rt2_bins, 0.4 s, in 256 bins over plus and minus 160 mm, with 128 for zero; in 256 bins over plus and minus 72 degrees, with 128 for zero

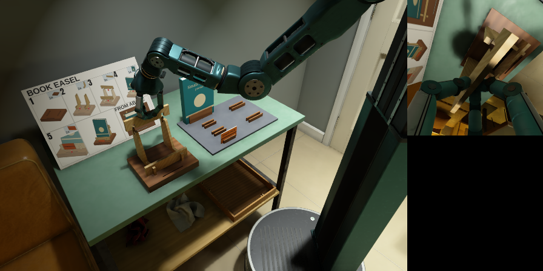R 642 -38 997, 16 13 -98, -66 75 -1, 4, tips 0 -16 151, 7 4 148, -6 4 148. Base. Camera 376 700 1526, 8 -77 -63, -100 -8 -3

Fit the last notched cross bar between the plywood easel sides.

0 127 127 124 127 130 128 255 128 129 127 129 128 128 127 127 128 128 128 128
